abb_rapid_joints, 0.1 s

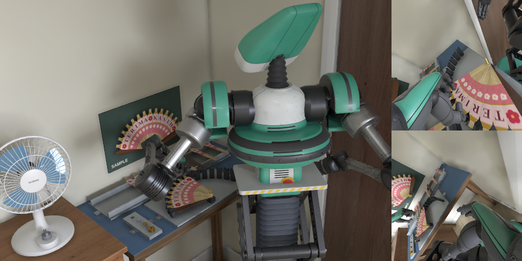R joints -55 24 5 134 80 -49 25, 180 -85 108, -17 96 -23, 85 2 -52, 96, tips 15 -12 123, 21 106 124, 4 106 125, -13 107 122, -28 104 102. L joints -42 38 31 123 79 -69 -60, 261 346 81, -1 -1 -100, -60 80 0, 18, tips 17 -23 107, 17 -70 108, 7 -43 74, -10 -40 66, -21 -39 60. Torso joints 337. Base. Camera -1293 283 1015, 91 -1 -42, -4 -100 -6
T_ROB_R: MoveAbsJ [-55.2,23.6,4.8,133.9,79.8,-48.9,25.5], vmax, fine, tool0;
T_ROB_R: g_MoveTo 96.0;
T_ROB_R: Set_thumb [14.9,-12.1,123.1];
T_ROB_R: Set_index [21.1,105.7,124.2];
T_ROB_R: Set_middle [3.9,106.4,125.3];
T_ROB_R: Set_ring [-12.5,106.7,121.6];
T_ROB_R: Set_little [-28.2,104.4,102.2];
T_ROB_L: MoveAbsJ [-42.2,37.9,31.4,122.5,79.5,-69.3,-60.0], vmax, fine, tool0;
T_ROB_L: g_MoveTo 18.4;
T_ROB_L: Set_thumb [17.1,-23.3,106.8];
T_ROB_L: Set_index [16.9,-70.0,107.8];
T_ROB_L: Set_middle [6.6,-43.4,74.5];
T_ROB_L: Set_ring [-9.8,-40.2,65.8];
T_ROB_L: Set_little [-21.0,-38.7,59.6];
Set_torso [336.8];
Set_base [0.0,0.0,0.0];

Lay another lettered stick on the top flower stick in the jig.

T_ROB_R: Set_index [21.1,105.6,124.2];
T_ROB_R: Set_ring [-12.6,106.7,121.6];
T_ROB_L: MoveAbsJ [-40.5,39.6,35.8,114.0,84.7,-72.1,-66.1], vmax, fine, tool0;
T_ROB_L: g_MoveTo 18.6;
T_ROB_L: Set_thumb [17.0,-23.4,106.8];
T_ROB_L: Set_index [16.9,-70.1,107.7];
T_ROB_L: Set_middle [6.6,-43.4,74.6];
T_ROB_L: Set_ring [-9.8,-40.2,65.7];
T_ROB_L: Set_little [-20.7,-38.6,59.7];
Set_base [-0.1,0.1,0.0];
